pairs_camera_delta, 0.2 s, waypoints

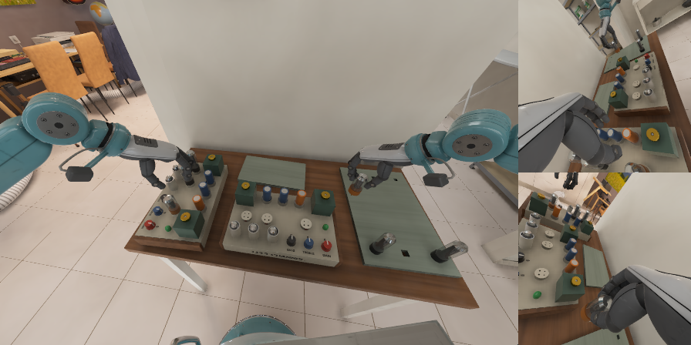R 278 21 480, 0 69 72, -63 -57 54, 23, tips 15 28 124, 21 66 125, 4 65 125. L -216 19 446, -1 68 73, -85 38 -36, 45, tips 15 -17 124, 21 -77 125, 4 -77 125. Base. Head -6 47. Camera 551, 0 -69 -73

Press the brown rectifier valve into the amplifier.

R: position x=-15 y=-8 z=-3 rotation rx=+0.0 ry=+6.9 rz=+7.3 grip=-15 thumb thumb_x=+2 thumb_y=+20 thumb_z=-6 index index_x=-1 index_y=-13 index_z=-4 middle middle_x=+0 middle_y=-7 middle_z=-3 | L: position x=+0 y=+0 z=+0 grip=+1 thumb thumb_x=+0 thumb_y=+0 thumb_z=+0
